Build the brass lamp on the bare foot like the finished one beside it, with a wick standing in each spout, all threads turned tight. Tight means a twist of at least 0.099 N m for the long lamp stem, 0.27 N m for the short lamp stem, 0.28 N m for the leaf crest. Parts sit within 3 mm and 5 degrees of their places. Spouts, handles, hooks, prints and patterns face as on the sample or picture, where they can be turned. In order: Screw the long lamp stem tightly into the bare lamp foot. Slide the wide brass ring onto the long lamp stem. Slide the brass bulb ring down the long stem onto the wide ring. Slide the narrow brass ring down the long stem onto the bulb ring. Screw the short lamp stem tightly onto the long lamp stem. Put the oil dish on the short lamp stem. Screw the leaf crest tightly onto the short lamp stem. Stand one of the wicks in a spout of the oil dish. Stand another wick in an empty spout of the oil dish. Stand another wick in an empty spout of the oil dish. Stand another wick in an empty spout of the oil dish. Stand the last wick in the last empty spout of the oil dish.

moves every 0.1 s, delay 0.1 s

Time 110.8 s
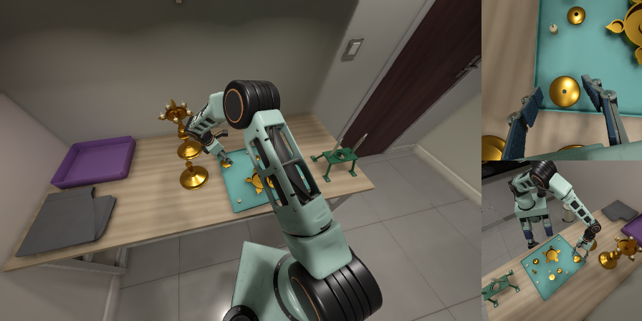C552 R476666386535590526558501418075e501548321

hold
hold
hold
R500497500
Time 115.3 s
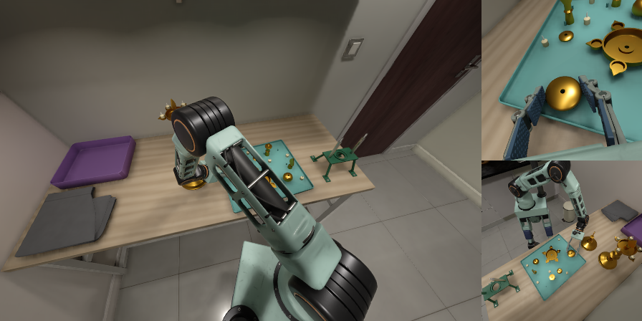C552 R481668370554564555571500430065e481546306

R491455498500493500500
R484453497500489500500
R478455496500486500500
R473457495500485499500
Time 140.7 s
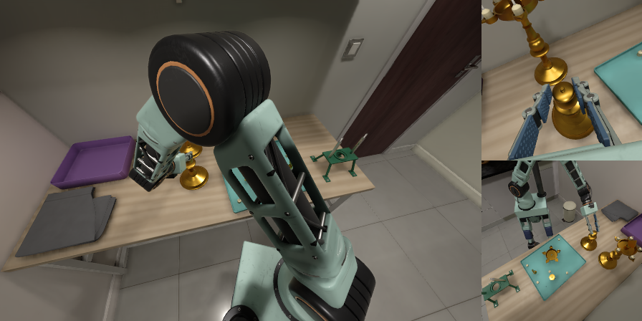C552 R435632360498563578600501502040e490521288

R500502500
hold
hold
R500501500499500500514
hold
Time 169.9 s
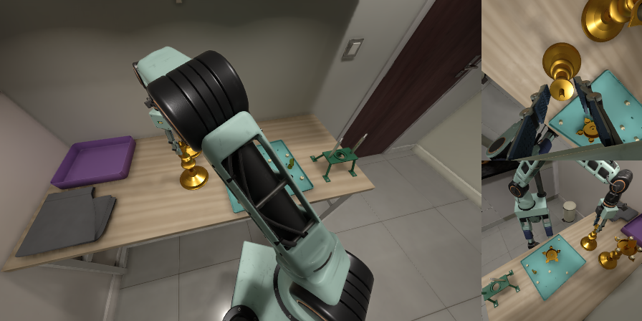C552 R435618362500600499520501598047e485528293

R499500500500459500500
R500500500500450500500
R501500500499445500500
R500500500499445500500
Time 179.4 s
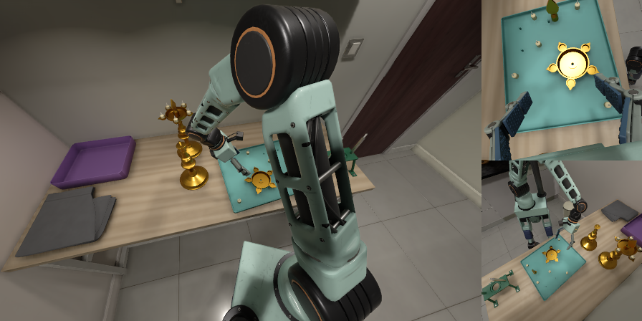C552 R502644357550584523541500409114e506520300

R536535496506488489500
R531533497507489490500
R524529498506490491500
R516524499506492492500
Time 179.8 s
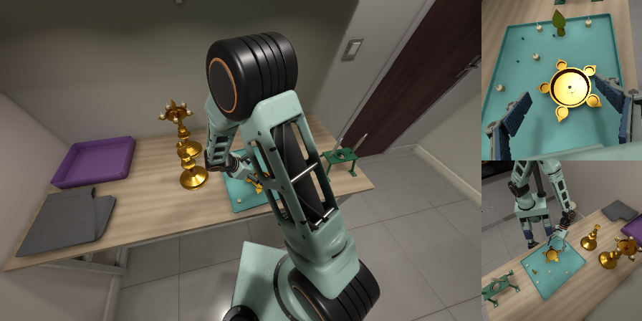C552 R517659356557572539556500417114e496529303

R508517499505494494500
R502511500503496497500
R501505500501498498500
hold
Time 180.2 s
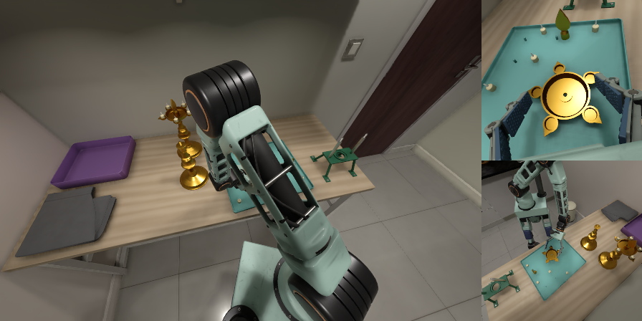C552 R520666356559565548563501422114e489535304

hold
R500505500500500501500
R500510501
R500514501
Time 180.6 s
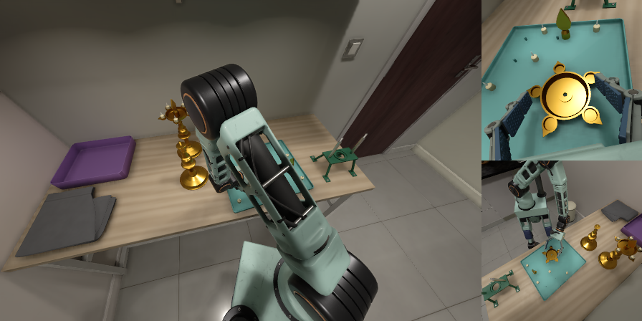C552 R520668356559565548563501422114e488537305

R500515500
R500512500
R500508500
R500503500
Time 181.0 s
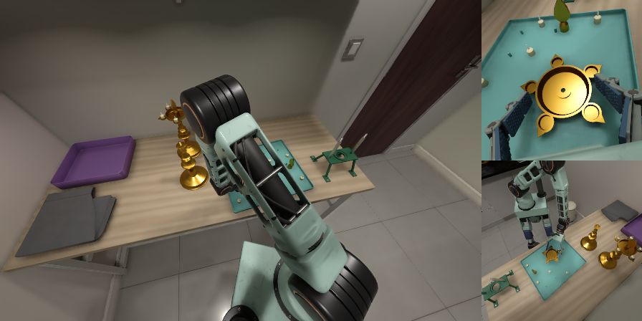C552 R520673356559565548563501422114e486541307

hold
hold
R500500500500500500460
R500500500500500500460
R500500500500500500460
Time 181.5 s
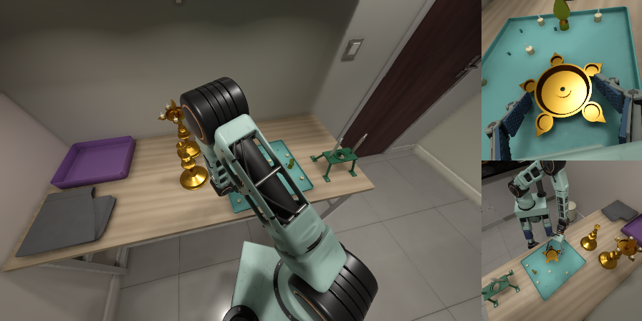C552 R520674356559565548563501422108e486542307

R500500500500500500460
R500500500500500500490
R500500500500500500490
R500500500500500500490
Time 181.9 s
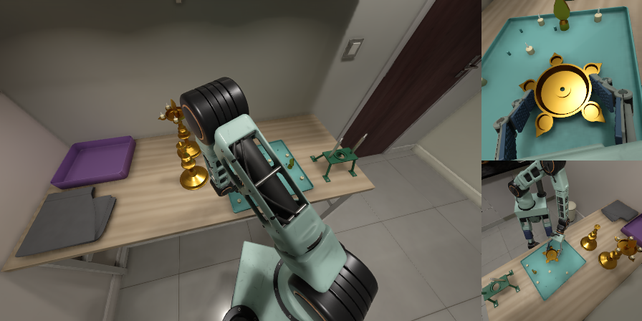C552 R520673356558565548563501422099e486542307

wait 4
R500496500
R500490500
R501480500
R500471500
R497461500
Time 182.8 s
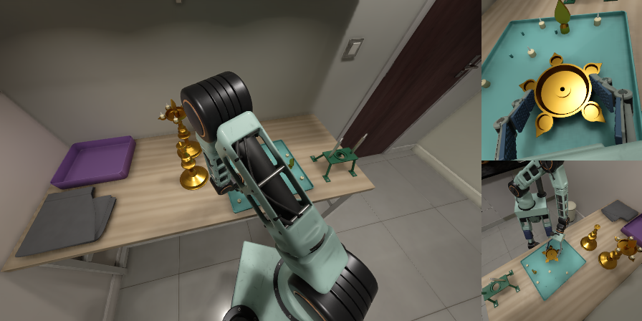C552 R520668356558566548563501422099e489534304

R494454500500499500500
R488451501500496500500
R482452501501495499500
R475455502501494499500
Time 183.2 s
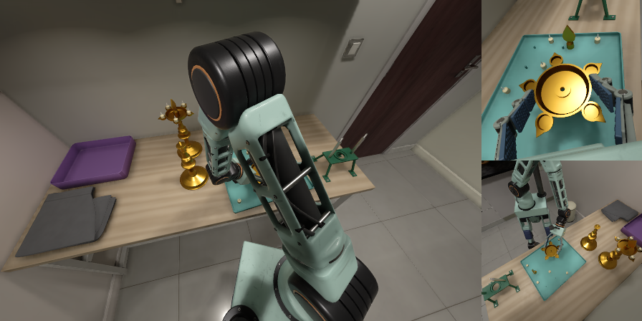C552 R516648356556566550566501425099e499519293

R470458502500494499500
R466461502500493500500
R463464503501493500500
R460466503501493500500
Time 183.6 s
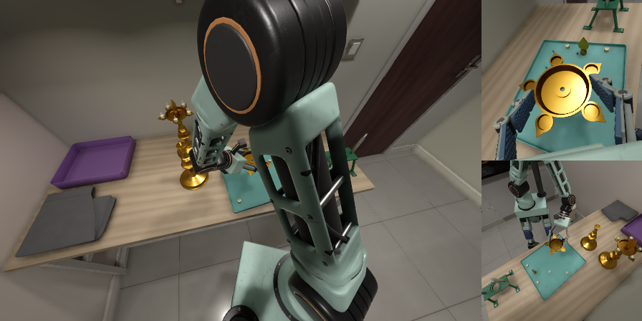C552 R503630356551566555573501432099e504511283

R459469503500494500500
R458471503500493500500
R455472502501493500500
R454474502501493500500
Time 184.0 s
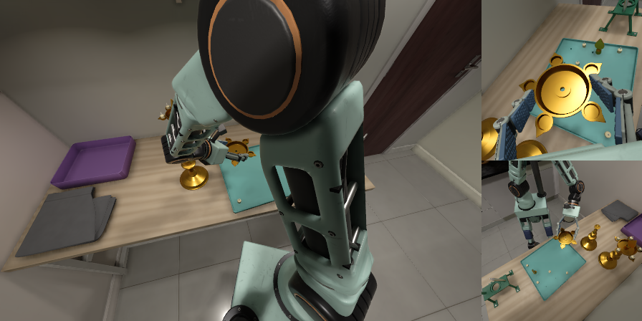C552 R485617357545566560579500439099e504510279

R453476503501493500500
R453480503501493500500
R451483502500493500500
R450485502500493500500
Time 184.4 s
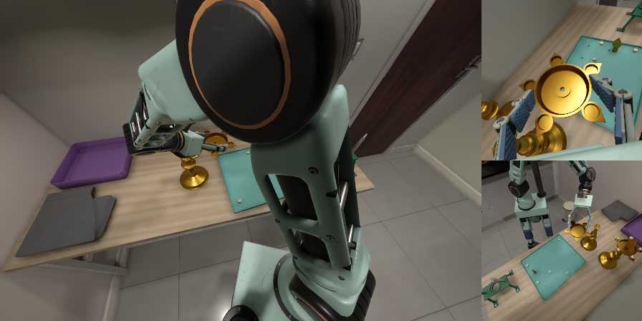C552 R464608358539566564585500447099e500512279

R450487503501493500500
R453491503501492500500
R457494502501492501500
R465498501501493501500
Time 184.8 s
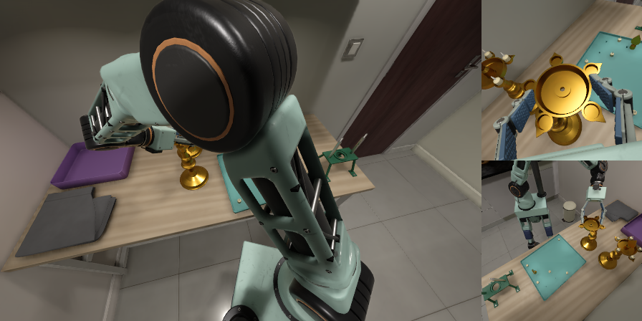C552 R443603359532566568590500457099e492517281

R475503501500495500500
R486506501500496500500
R495507500
R500504500
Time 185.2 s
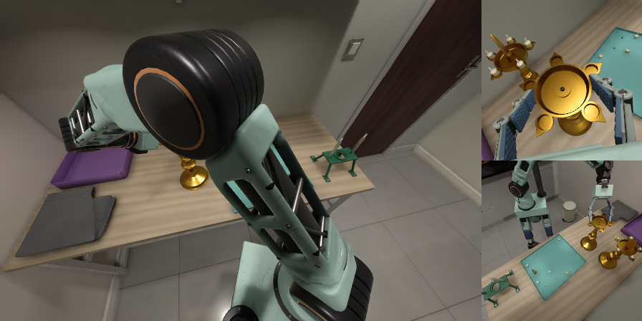C552 R434605359528566570593500463099e489520282

R500501500
hold
hold
hold
R501501499501499500500
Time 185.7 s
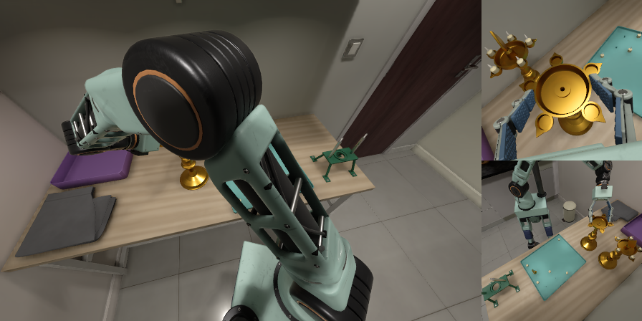C552 R434606359527566570593501463099e488520282

R501503499501498500500
R500504499
R500505500
R500506500
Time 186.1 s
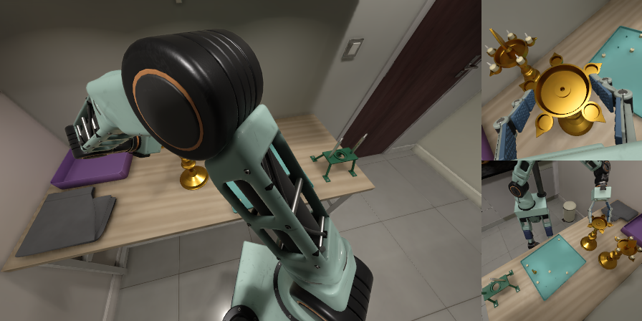C552 R434608359526566571594501465099e488520282

R500505500
R500504500
R500505500
R501505499
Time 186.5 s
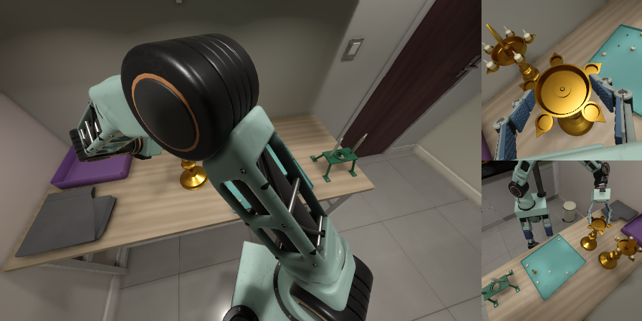C552 R434610359526566571594501465099e487521283

R500505499
R500504500
R500504500
hold
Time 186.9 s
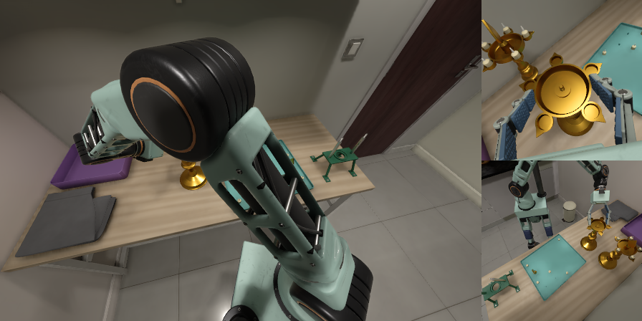C552 R434613359526566571594501465099e487521283

hold
hold
R500501500500500500515
hold
hold
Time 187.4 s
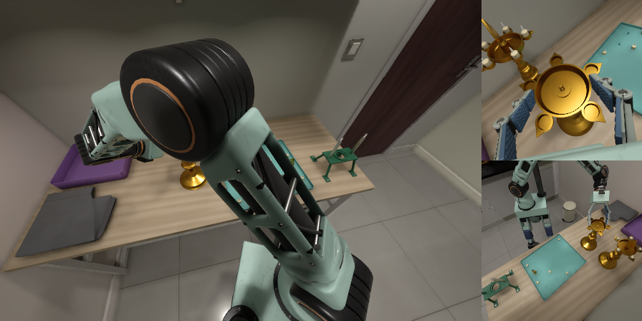C552 R434613359526566571594501465106e486522283

hold
hold
hold
R500497500
R500493500
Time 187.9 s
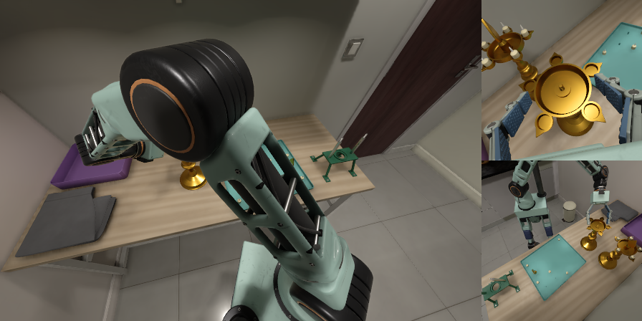C552 R434612359526566571594501465115e486522283

R502486500
R505482501499502501500
R516483502498506501500
R527488504497510501500
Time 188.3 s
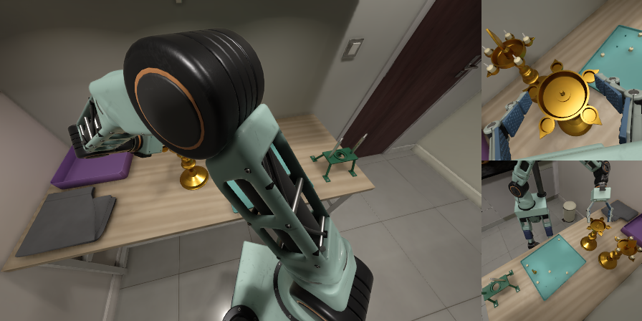C552 R437606359528567569592501461115e490519282

R534493505496513502500
R536498506495516503500
R536501506495518503500
R536503505495519503500
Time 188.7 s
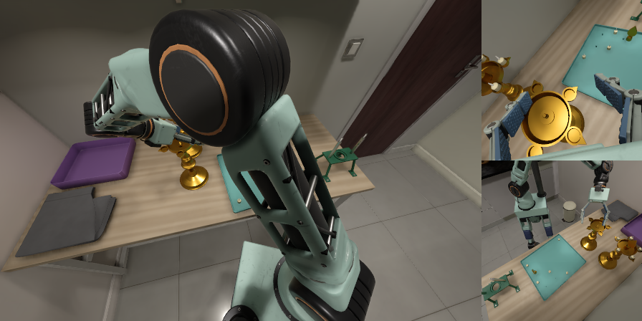C552 R452604362540572556581501441115e495517285

R535504504495519503500
R536505505496518504500
R536506505496518504500
R536505505496518505500
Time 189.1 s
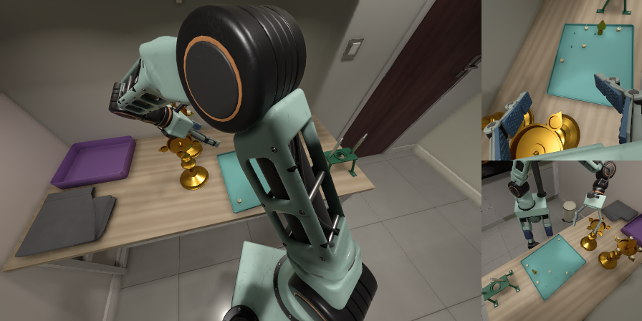C552 R468606364548578539562501421115e499517289

R534506505497518505500
R536507505497518505460
R535508504497518505460
R535508504497518505460e510500508
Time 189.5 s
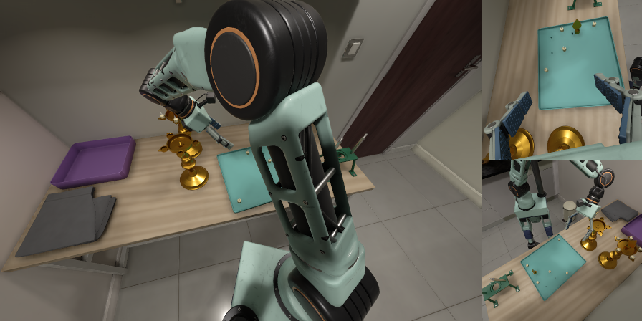C552 R483609366550584522538501408106e504517293

R534509505498518506460
R534510505499518506460
R534510505499518506460
R533511504499518506464
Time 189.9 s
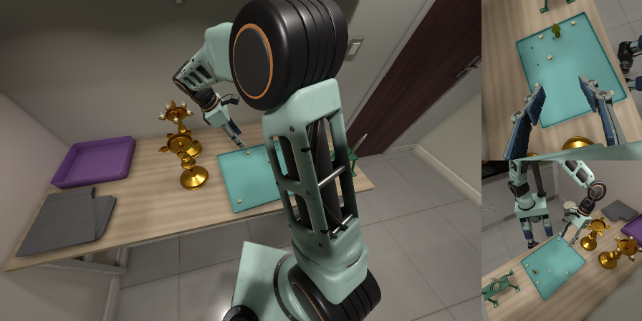C552 R497614368546589506512501401051e510517297

R533511504500518506500
R534512505500518506500
R533513505501518506500
R533514505501518506500
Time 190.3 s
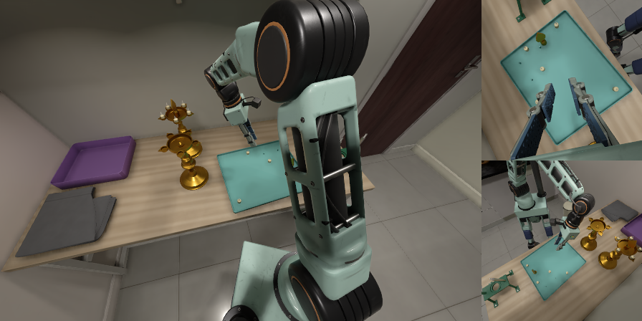C552 R512619371538592495484501401029e516517301

R532514504502518506500
R532514504502518506500
R532515505502517505500
R531516505503517505500
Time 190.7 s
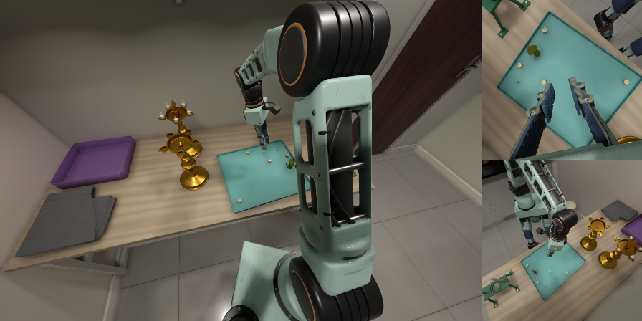C552 R526625373527595488459501409029e524519305

R531516505503518505500
R531515504504518505500
R531516505504518505500
R531517504504518505500
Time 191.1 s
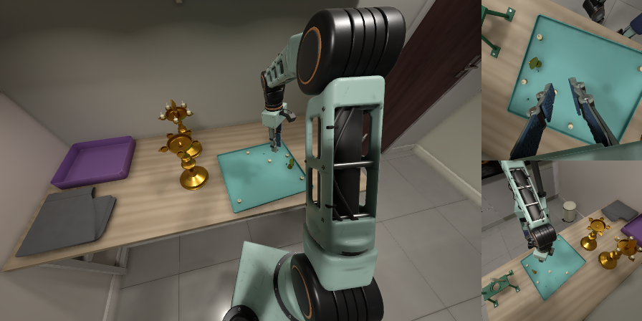C552 R539632375516598487436501423029e531520308

R531517505505518505500
R530517505505518504500
R531517505505518504500
R530517505505517503500
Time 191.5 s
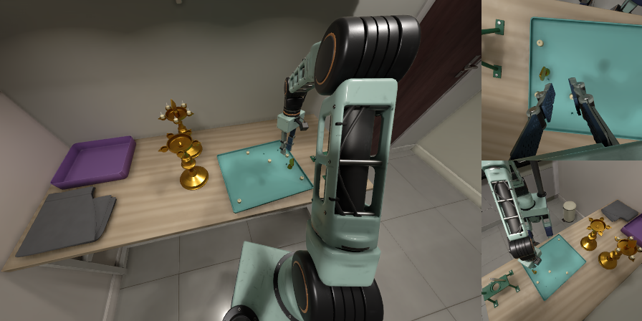C552 R552640378507599490417500444029e539523311

R528517504506518503500
R523517504506517503500
R517517503505516502500
R511515502505514501500
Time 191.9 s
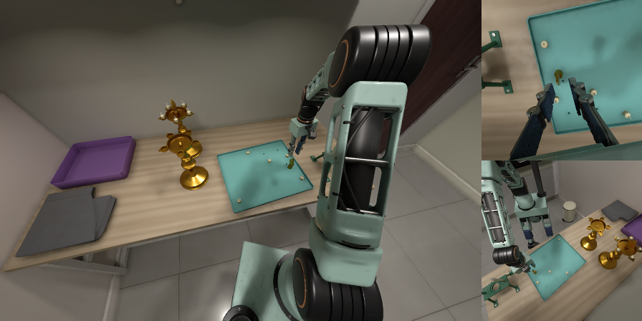C552 R563647379501600497406500467029e545525313

R505510501504510501500
R502507500502506500500
hold
hold
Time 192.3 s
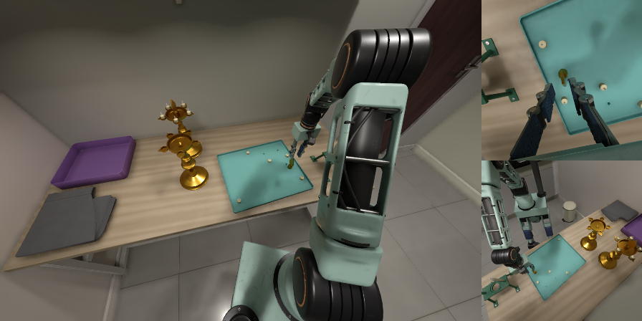C552 R564651380500600501403500477029e546526313

hold
hold
R499509500500500501500
R499519500
R499528500
